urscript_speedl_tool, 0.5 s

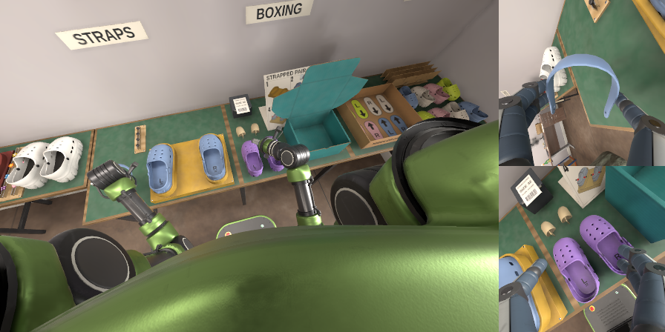R 78 658 390, -2 84 55, 94 20 -28, 105, tips 0 -62 145, 12 60 147, -12 60 147. L -575 686 247, -72 59 36, 52 81 -28, 92, tips 0 55 146, 12 -53 147, -12 -55 147. Base. Camera 1620, 0 92 40, 100 0 0

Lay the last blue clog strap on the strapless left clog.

speedl(in_tool([0.000, 0.001, 0.000, 0.00, 0.00, 0.00]), a=5) # right
rq_move(42) # right
set_thumb([0.000, 0.000, 0.000]) # right
set_index([0.000, 0.000, 0.000]) # right
set_middle([0.000, 0.000, 0.000]) # right
speedl(in_tool([0.043, 0.007, -0.116, 0.01, 0.65, 1.65]), a=5) # left
rq_move(100) # left
set_thumb([0.000, 0.000, 0.000]) # left
set_index([0.000, 0.000, 0.000]) # left
set_middle([0.000, 0.000, 0.000]) # left
set_base([0.000, 0.000, 0.000])
